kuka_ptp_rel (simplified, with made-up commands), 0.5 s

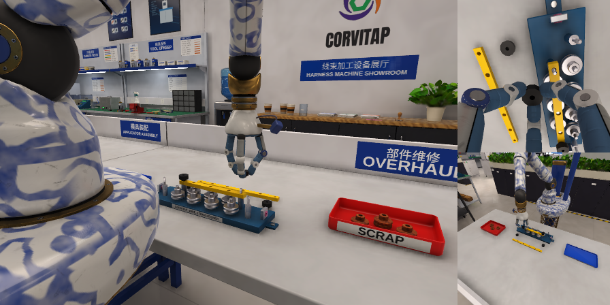R joints 47 41 48 115 -45 44 -111, 472 -63 920, 0 0 -100, -76 65 0, 19, tips 0 -18 146, 14 8 146, -15 9 146. Torso joints 589. Base. Camera -94 -361 1111, 84 50 -22, 52 -86 0

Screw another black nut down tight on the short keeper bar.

PTP_REL {A1 11.59, A2 5.29, A3 11.15, A4 5.71, A5 -11.71, A6 3.81, A7 -48.98}
GRIP(3.7)
SET_middle({middle_x -1.2, middle_y -0.9, middle_z 0.5})
